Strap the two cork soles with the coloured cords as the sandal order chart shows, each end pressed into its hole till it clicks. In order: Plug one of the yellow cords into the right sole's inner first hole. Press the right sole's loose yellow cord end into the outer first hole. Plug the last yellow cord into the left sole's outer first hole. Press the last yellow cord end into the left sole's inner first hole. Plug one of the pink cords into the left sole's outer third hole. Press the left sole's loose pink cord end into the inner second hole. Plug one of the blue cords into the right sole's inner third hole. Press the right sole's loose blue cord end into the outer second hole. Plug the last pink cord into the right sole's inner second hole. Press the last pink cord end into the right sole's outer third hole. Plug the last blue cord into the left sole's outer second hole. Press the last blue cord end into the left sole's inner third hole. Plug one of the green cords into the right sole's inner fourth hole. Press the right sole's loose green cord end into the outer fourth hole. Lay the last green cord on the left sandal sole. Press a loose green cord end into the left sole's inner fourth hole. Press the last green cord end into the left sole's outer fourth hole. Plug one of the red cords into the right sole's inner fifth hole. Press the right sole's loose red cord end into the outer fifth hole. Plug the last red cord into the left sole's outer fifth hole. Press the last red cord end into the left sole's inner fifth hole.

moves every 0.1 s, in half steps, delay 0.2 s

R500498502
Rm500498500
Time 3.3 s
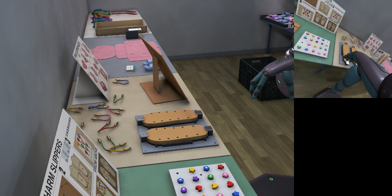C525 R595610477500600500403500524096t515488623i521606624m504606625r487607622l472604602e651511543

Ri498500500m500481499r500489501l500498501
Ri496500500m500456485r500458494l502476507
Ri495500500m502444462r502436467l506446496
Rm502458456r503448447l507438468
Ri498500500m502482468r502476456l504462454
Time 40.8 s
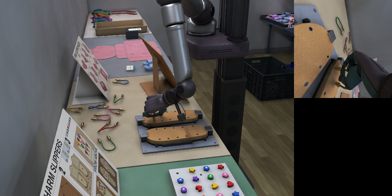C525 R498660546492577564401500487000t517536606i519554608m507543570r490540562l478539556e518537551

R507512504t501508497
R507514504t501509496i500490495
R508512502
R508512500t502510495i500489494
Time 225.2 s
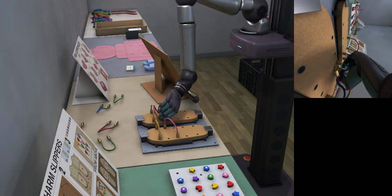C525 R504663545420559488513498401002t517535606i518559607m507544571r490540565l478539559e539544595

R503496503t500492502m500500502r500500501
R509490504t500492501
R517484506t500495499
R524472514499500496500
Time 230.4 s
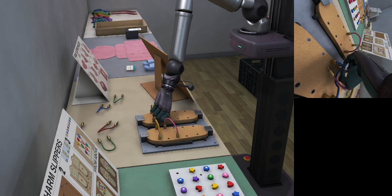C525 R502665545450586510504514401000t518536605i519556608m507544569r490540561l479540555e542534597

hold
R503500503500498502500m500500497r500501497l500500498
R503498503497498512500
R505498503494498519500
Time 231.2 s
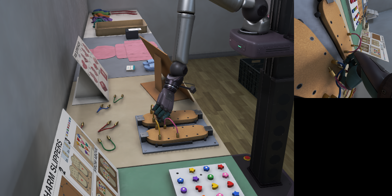C525 R502664545439579506503510401000t517536605i519556608m507545563r490541557l479541551e543534591

R509498504492496533500
R509498504492496533500
R511500507493496531500
R511500507493498529500
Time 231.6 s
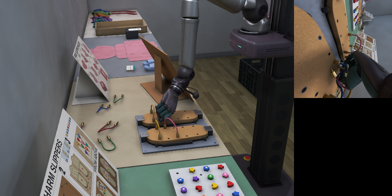C525 R503663545427568502503507400000t517536605i519556608m507545562r490542556l478542551e544536586

R509500506495498521500
R509502506
hold
R507504504
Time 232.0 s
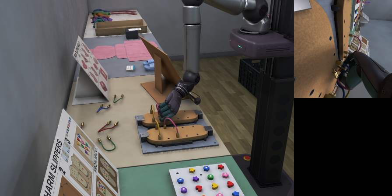C525 R503663545417556498504503400000t517536605i519556608m507545562r490542556l478542551e544542582

R509504504
R512506503
hold
hold
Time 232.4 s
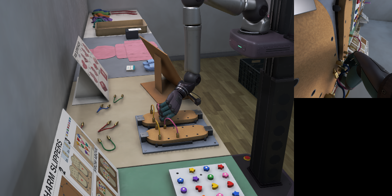C525 R504663545416555498504503400000t517536605i519557608m507545562r490542556l478542551e544543582

R507506506
R503508507
hold
R504508507500500498500
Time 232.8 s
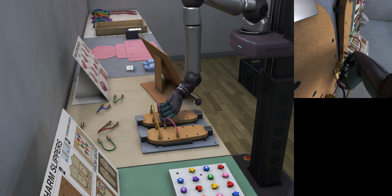C525 R504663545417555498504503400000t516536605i519557608m507545562r490542556l478542551e544543582

hold
hold
R505504505t503518490i504480487r500501500
R503504505t503518489i504480486
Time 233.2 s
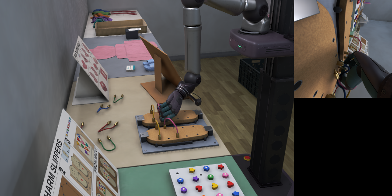C525 R504663545417555498504503400000t516536605i519557608m507545562r490542556l478542551e544543582

Rt504518489
R504506507t504519488
R504506507
R503508505
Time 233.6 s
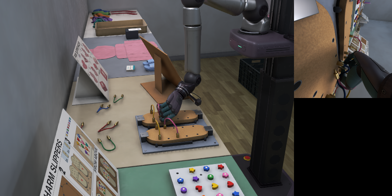C525 R504663545417555498504503400000t516537606i519557609m507545562r490543556l478542550e544543582

R505508505
R504508507
hold
hold
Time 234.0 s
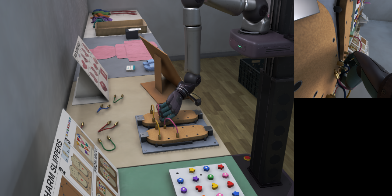C525 R504663545417555498504503400000t516537606i519557609m507545562r490543556l478542550e544544582

hold
hold
hold
hold
hold
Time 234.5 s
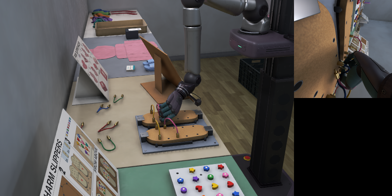C525 R504663545417555498504503400000t516537605i519557609m507545562r490543556l478542550e544544582

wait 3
R505504505
R505502503t503514492i503482489
R509502504t503512494i503484491
R511502505t502510495i502486492
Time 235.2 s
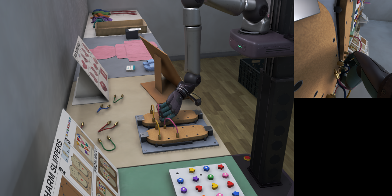C525 R504663545417555498504503400000t516537606i519557609m507545562r490543556l478542550e544544582

R511504505t502508495i502488493
R509504504t502507496
R505504505i500489493
R503504505t502506497i501489494
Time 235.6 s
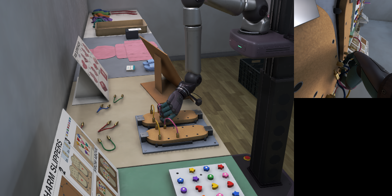C525 R505663545417555498504503400000t516537606i519557610m507545562r490543556l478542550e544543582

Ri502490495
hold
Rt502506497i502491495
hold
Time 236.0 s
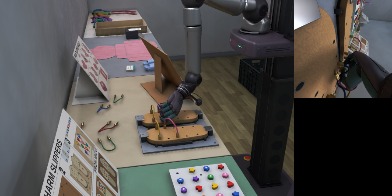C525 R505663545417555498504503400000t516536606i518557609m507545562r490543556l478542550e544543582

hold
R505504505t502508496i502488494
R507504506t502509495i502488493
R509504506
R509504504
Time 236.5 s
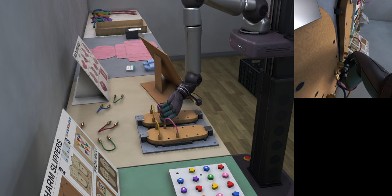C525 R505663545417555498504503400000t516536606i518557609m507545562r490543556l478542550e544543582

R509506504
R509506504
hold
R503506505
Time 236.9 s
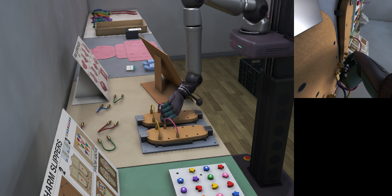C525 R506664545417555498504503400000t516536606i518557610m507545562r490543556l478542550e544544581

hold
hold
hold
hold
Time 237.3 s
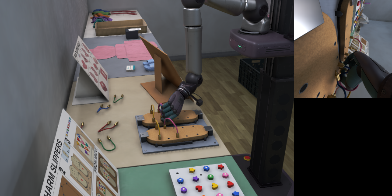C525 R506664545417555498504503400000t516536606i518557609m507545562r490543556l478542550e544544581

hold
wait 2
R505504505t503511494i503486492
Rt503513493i504484490
R507506506t503514492
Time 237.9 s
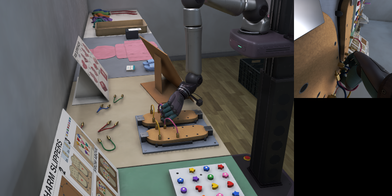C525 R506664545417555498504503400000t516536606i518557609m507545562r490543556l478542550e544544581

R507504506i504483489
hold
R508504508
hold
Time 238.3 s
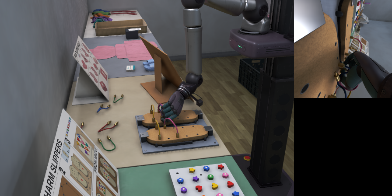C525 R506664545417555498504503400000t516536606i518557610m507545562r490543556l478542550e544544581

hold
hold
R507506506
hold
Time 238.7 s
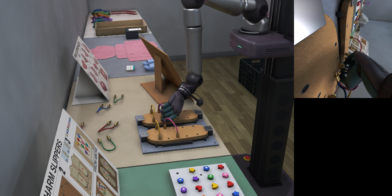C525 R506664546417555498504503400000t516536606i518557610m507545562r490543556l478542550e544544581

hold
hold
hold
hold
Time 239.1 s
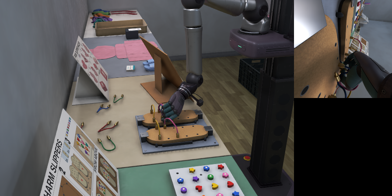C525 R506664546417555498504503400000t516536606i518557610m507545562r490543556l478542550e544544581

hold
hold
Rt503516490i504481487
R503506507t504519488i505479485
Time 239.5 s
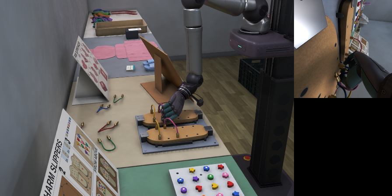C525 R506664546417555498504503400000t516536606i518557610m507545562r490543556l478542550e544544581

R504506507i505478484
hold
hold
R503508507
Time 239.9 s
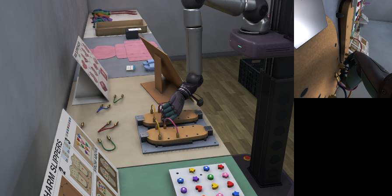C525 R506664546417555498504503400000t516536606i518557610m507545562r490543556l478542550e544544581

hold
hold
R504508507
hold
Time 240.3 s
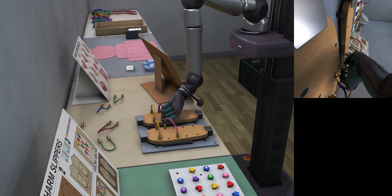C525 R506664546417555498504503400000t516537606i518557610m507545562r490543556l478542550e544545581

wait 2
R504508509
hold
R504508511
hold
R503508513
